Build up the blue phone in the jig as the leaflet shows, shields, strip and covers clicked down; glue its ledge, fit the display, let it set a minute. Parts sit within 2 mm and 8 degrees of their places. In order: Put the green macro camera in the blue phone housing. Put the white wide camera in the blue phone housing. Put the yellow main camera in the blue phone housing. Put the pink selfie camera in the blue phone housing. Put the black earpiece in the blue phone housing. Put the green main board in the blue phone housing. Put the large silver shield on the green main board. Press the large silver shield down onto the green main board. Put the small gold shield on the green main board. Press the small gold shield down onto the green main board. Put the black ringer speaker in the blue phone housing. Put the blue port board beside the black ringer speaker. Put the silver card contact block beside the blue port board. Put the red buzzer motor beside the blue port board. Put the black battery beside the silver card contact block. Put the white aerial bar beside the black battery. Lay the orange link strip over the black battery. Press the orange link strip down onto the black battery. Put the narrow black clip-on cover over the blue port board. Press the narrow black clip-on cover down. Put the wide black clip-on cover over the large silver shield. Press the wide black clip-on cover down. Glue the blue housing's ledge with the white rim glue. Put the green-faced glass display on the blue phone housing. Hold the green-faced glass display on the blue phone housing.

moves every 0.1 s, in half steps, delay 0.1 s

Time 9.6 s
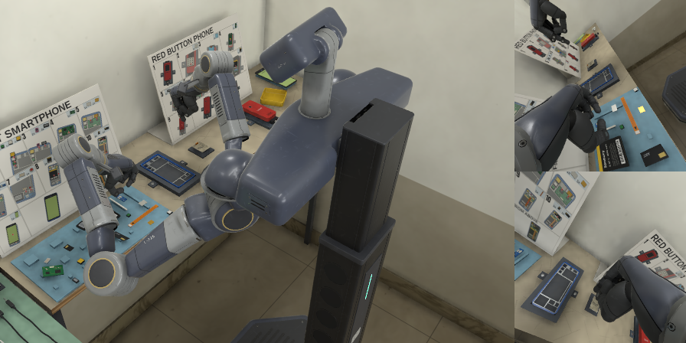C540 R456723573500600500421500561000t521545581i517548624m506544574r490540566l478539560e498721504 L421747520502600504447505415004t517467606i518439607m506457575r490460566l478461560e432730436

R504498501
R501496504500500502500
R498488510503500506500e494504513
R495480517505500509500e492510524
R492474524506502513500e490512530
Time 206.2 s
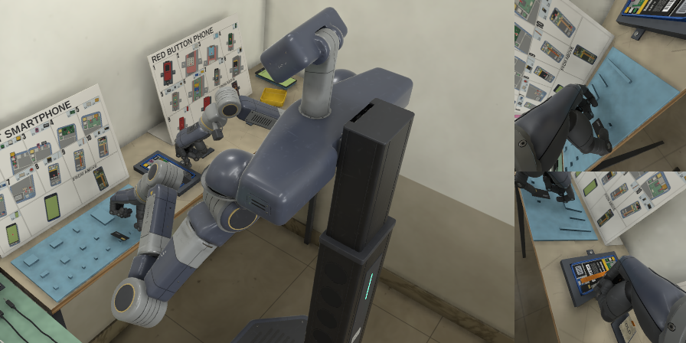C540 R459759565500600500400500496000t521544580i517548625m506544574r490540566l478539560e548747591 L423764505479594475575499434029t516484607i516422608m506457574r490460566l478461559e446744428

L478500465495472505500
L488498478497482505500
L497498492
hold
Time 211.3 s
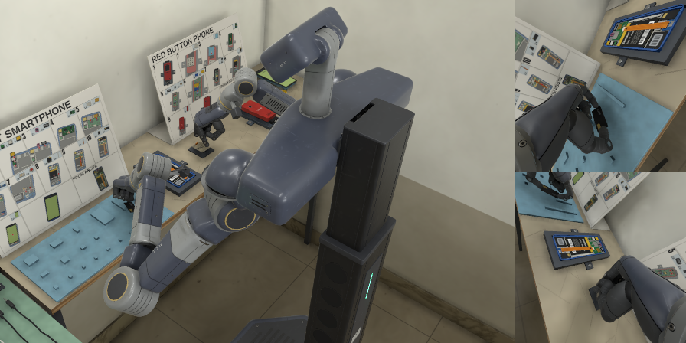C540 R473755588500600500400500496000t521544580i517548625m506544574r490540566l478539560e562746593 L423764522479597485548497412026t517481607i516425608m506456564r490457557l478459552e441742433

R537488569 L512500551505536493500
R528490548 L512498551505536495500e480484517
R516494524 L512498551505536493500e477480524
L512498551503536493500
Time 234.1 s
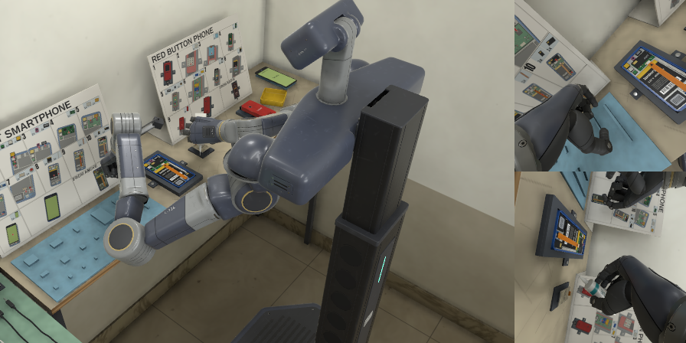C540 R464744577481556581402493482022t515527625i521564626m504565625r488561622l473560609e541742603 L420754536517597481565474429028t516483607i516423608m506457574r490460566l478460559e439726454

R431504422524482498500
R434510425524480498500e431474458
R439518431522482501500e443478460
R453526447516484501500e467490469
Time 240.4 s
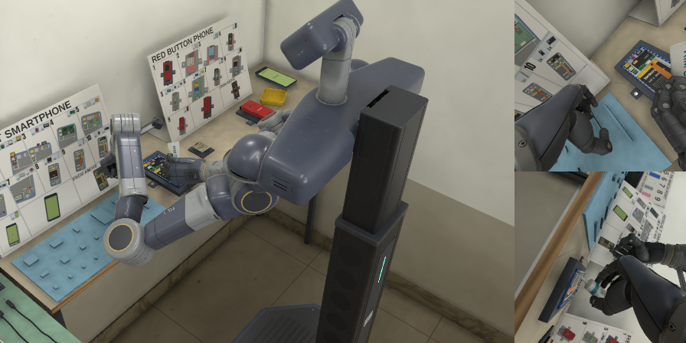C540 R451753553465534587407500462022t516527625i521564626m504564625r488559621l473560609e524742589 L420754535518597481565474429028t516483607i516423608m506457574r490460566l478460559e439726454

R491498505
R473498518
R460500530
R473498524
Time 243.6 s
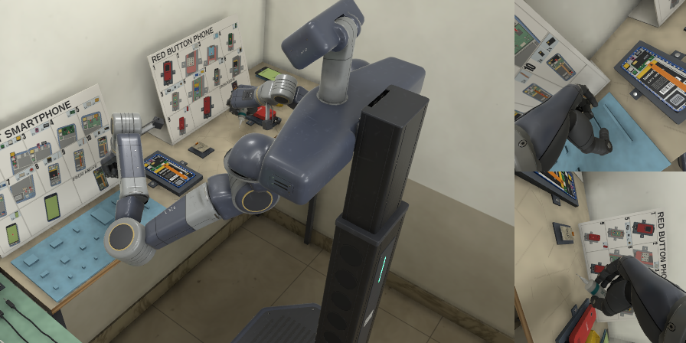C540 R499744615500582557402490514022t514527624i521564626m504565626r488560621l473560609e581752599 L420754536518597481565474429028t516483607i516423608m506457574r490460566l478460559e439726454

R573496578476518502500
R575496577478518501500
R575498577478518501500e538486498
R575498577478518501500
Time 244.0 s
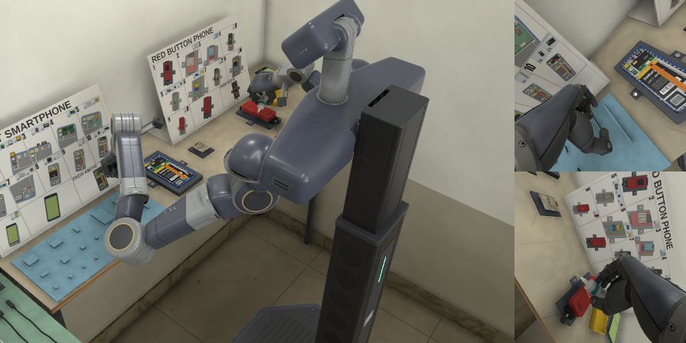C540 R517744633505592540405492531022t514527625i521564626m504565626r488560621l473560609e594751595 L420754536518597481565474429028t516483607i516423608m506457574r490460566l478460559e439726454

R575498577478518501500
R574506575476520502500
R574514575476520502500
R572526574478520503500t502507498e520488501
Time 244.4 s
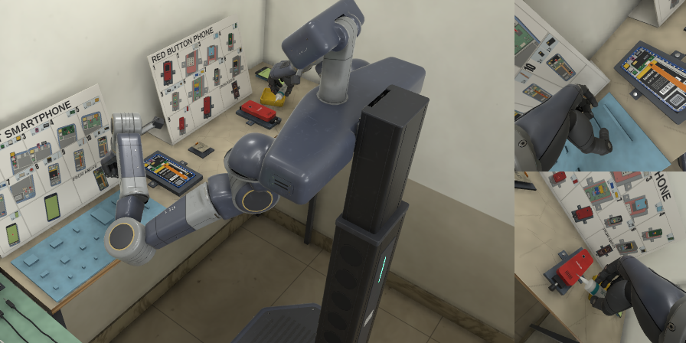C540 R532745648508597523410497543022t514527625i521564626m504565626r488560621l473560609e598749596 L420754536517597481565474429028t516483607i516423608m506457574r490460566l478460559e439726454

R568540570479520507500e517494495
R564552563481520511500
R557558556483518511500
R543552544485516508500
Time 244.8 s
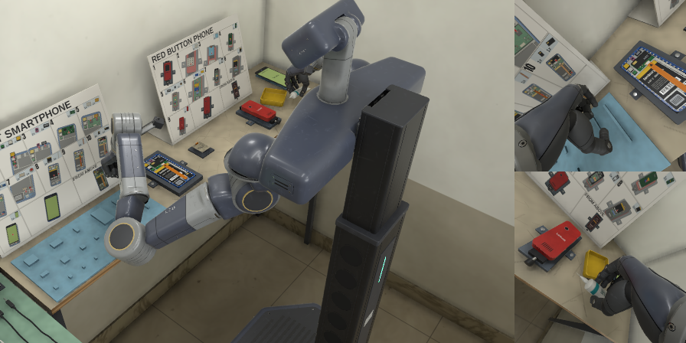C540 R547756664503600505418500557022t515527624i521564626m504565626r488560621l473560609e601748594 L420754536517597481565474429028t516483607i516423608m506457574r490460566l478460559e439726454

R531538530491512507500
R516518514497506505500
R506504501
hold
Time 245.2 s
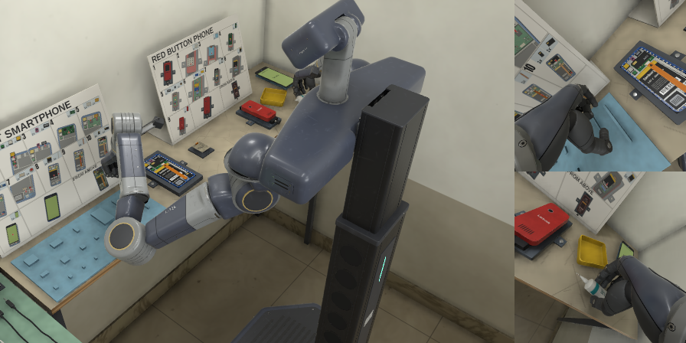C540 R551762668500600500421500562022t515527624i521564626m504565626r488560621l473560609e601749593 L420754536517597481565474429028t516483607i516423608m506457574r490460566l478460559e439726454

hold
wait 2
R499498496
R497496496
hold
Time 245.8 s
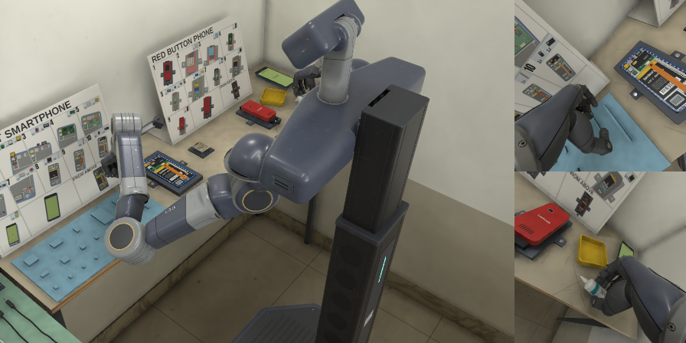C540 R551762668500600500421500562022t515527624i521564626m504565626r488560621l473560609e601749593 L420754536517597481565474429028t516483607i516423608m506457574r490460566l478460559e439726454

R500498498
hold
hold
R502512498
R502522498
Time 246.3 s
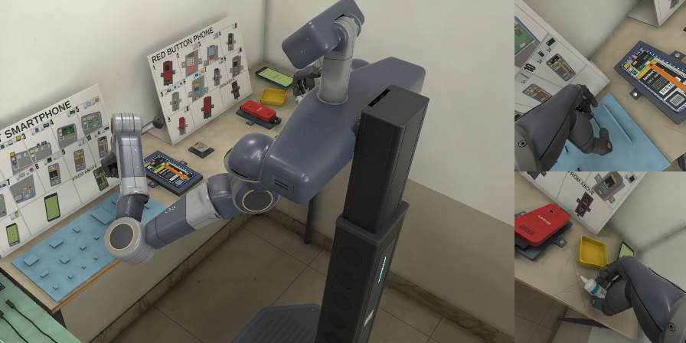C540 R551763667500600500421500562022t515527624i521564626m504565626r488560621l473560609e600750593 L420754536517597481565474429028t516483607i516423608m506457574r490460566l478460559e439726454

R502522498
R502516498500498500500
R502510498
R502506498t500505499i500496498
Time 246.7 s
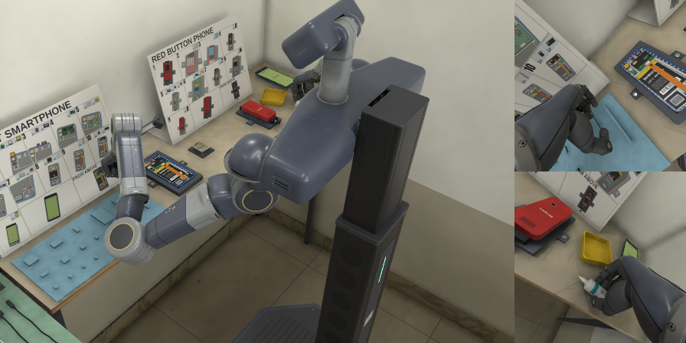C540 R551767667500600500421500561022t516527624i521564626m504565625r487561621l473560609e600751591 L420754536517597481565474429028t516483607i516423608m506457574r490460566l478460559e439726454

Rt500502500i500499500m500499500
Rt500499500i500501500m500501500r500501500l500501500
Rt500498500i500502500m500503500r500502500l500503500
Rt500497500i500503500m500504500r500504500l500504500
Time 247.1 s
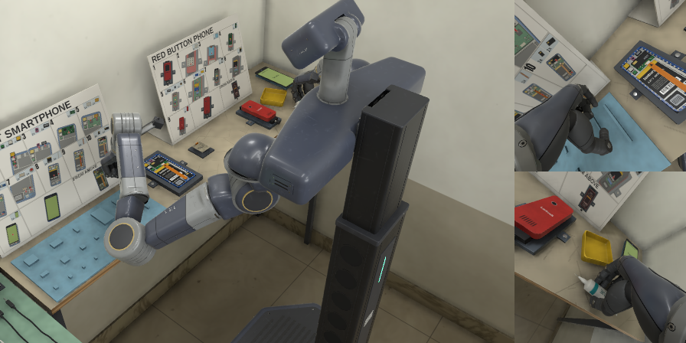C540 R551767667500600500421500561024t516526625i521565626m504565626r488561621l473561609e600751591 L420754536517597481565474429028t516483607i516423608m506457574r490460566l478460559e439726454

Rt500496500i500505500m500505500r500505500l500505500
Rt500496500i500507500m500504500r500507500l500510500
Rt500498500r500508501l500510500
Ri500505499
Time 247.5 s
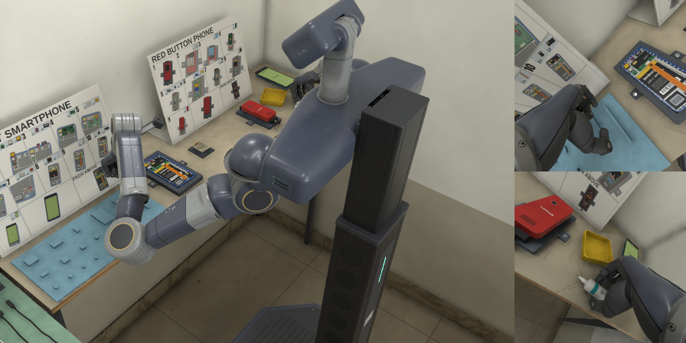C540 R551767667500600500421500561034t516522624i521570626m504571625r487567621l473569609e600751591 L420754536517597481565474429028t516483607i516423608m506457574r490460566l478460559e439726454

hold
R500496498i500500499
R500484498i500498500
R500470498t499501500
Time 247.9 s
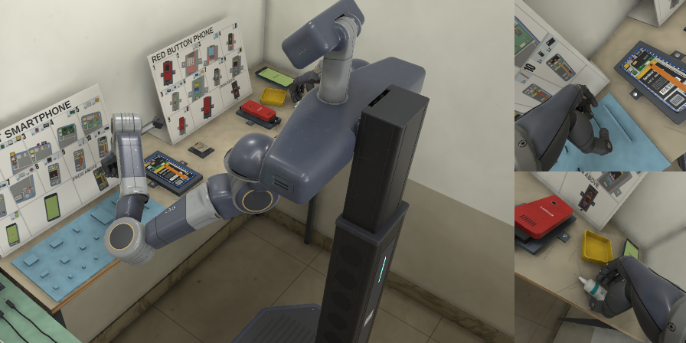C540 R551767667500600500421500561036t516521625i521573625m504571626r487572622l473574609e600751591 L420754536517597481565474429028t516483607i516423608m506457574r490460566l478460559e439726454

R502458498
R502452498e512476522
R502466498
hold
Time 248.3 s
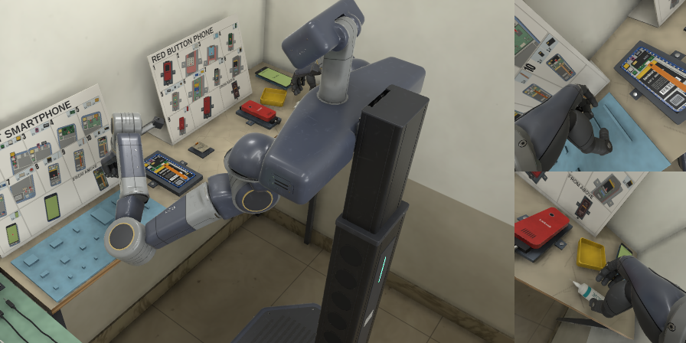C540 R551758667500600500421500561034t515522625i521571625m504571626r487572622l473574609e601748594 L420754536517597481565474429028t516483607i516423608m506457574r490460566l478460559e439726454

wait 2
Rt500499500i500502501
Rt500492501i500510502m500506501r500495498l500499500
Rt500480502i501522502m501517502r501481486l503485496
Rt500471500i502526500m502528501r502470466l506469480
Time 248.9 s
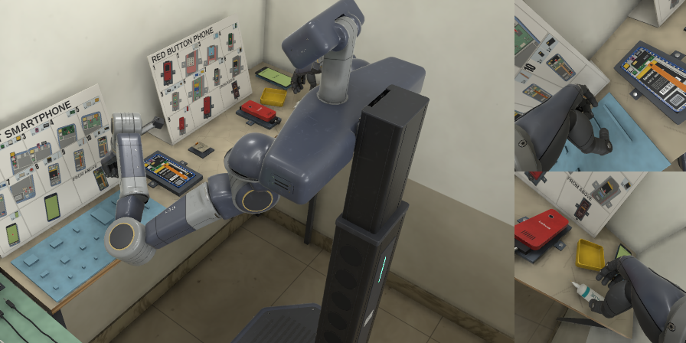C540 R551758667500600500421500561050t515514626i521582627m504578627r488565618l473570609e602747595 L420754536517597481565474429028t516483607i516423608m506457574r490460566l478460559e439726454

Rt501473497i502523497m502528499r502474453l506468462
Ri502514497m502519498r502488461l503481458
Rm501509498r501498478l501496471
Rl500500487
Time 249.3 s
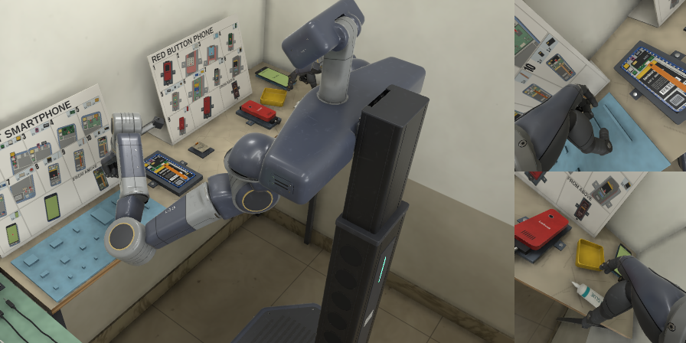C540 R551758667500600500421500561096t515489623i524605625m506605626r490540571l479538568e602747595 L420754536517597481565474429028t516483607i516423608m506457574r490460566l478460559e439726454

Rr500500497l500500496
R497492505500508500500t500509502i500495501m500495500l500500498 L503502491505500503500
R492482515500522500500 L509506480510500511500
R487478522500532500500m500495500 L512508472516500514500
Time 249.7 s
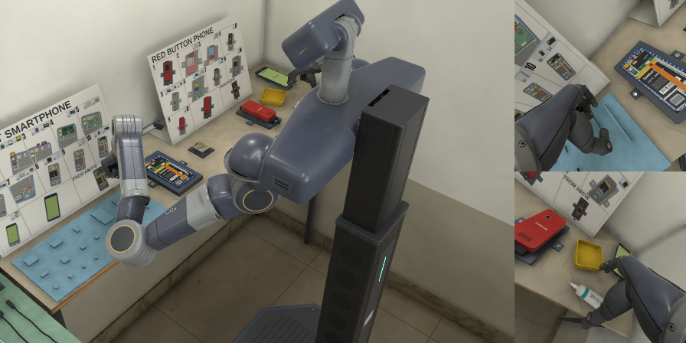C540 R551757668500600500424500565095t516492624i524600626m506604625r490540566l478539560e602747595 L421754535516597483566477428028t516483607i516423608m506457574r490460566l478460559e439727453

R484480527500534500500i500501499m500495500 L515510467519500515500
R482486529502536500500i500503498m500495500 L515510469519500517500
R483494531502536500500t500499500i500506498m500499500 L514510472517500516500
R483498533502536500500t500503500m500499500r500500499 L509508478512500510500
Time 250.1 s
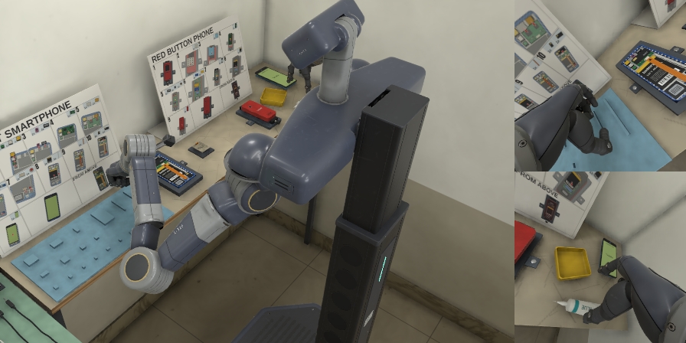C540 R547754675500600500443500582085t515497625i523595627m506598625r490540566l479539560e599745600 L423756529503600496567495426028t516483607i516423608m506457574r490460566l478460559e449735442

R481498535502536500500t500501499m500499500r500501500
R481498535500534500500i501503498e480484525 L502500498
R481500535500534500500i501503498e480482525 L500498500500500500500
R483500533502536500500 L502498498
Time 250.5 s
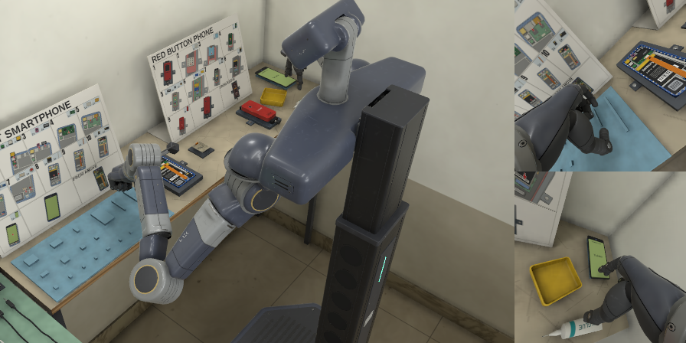C540 R543754683500600499467500594084t516498624i523596627m506597625r490541566l479539560e594742605 L424757528500600500567500426028t516483607i516423608m506457574r490460566l478460559e454739438

R483498531502536500500i500504498
R481496533502536500500i500504498
R481496533502536500500t499502501i500508498m500499500
R481500533502536500500t499500500i500504498
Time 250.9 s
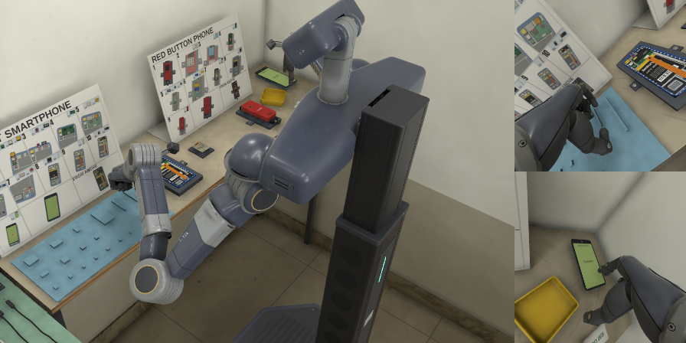C540 R539754691500600500494500600084t516497624i523595627m506597625r490541566l479539560e587739610 L424757528500600500567500426028t516483607i516423608m506457574r490460566l478460559e454739438

R483500533502534500500i500497499
R483498533500534500500t500499500i500497499
R483498533500536500500i500499499
R481500533502536500500
